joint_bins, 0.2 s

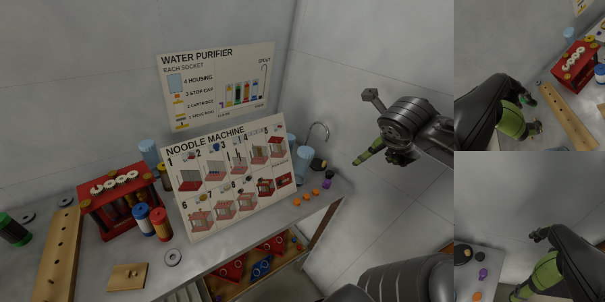R joints 104 113 -91 123 51 -102 110, 264 -607 1038, 27 -7 -96, -23 -97 0, 96, tips 15 -12 123, 23 106 124, 6 106 126, -10 40 66, -21 40 60. L joints 121 68 -86 119 91 -85 42, 421 259 1179, 1 -1 -100, -98 17 -1, 26, tips 15 -19 124, 15 -75 126, 6 -44 74, -10 -40 66, -21 -39 60. Torso joints 426. Base. Head -28 39. Camera 96 -41 1406, 68 -37 -63, -47 -88 0

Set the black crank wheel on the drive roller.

126 133 111 134 109 147 162 209 128 141 128 128 115 129 128 118 127 128 128 128 128 128 128 128 128 128 128 128 128 128 69 128 128 128 128 128 128 128 128 128 128 128 128 128 128 128 128 128 128 128 128 128
